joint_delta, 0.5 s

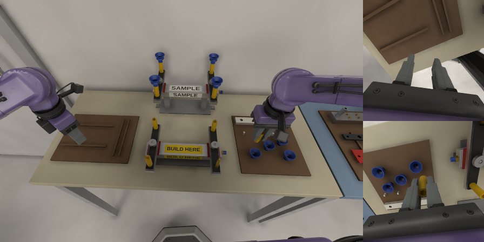R joints 158 50 19 126 -42 -76 70, 409 -272 998, 1 -1 -100, 9 100 -1, 17. L joints 100 76 86 118 -47 -115 -140, 437 317 1002, 0 0 -100, -64 -77 0, 38. Torso joints 756. Base. Camera 125 -4 1465, 61 -3 -79, -5 -100 0

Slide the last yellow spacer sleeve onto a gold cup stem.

R489343673563620557639483 L501500500500501499500500 B500500500
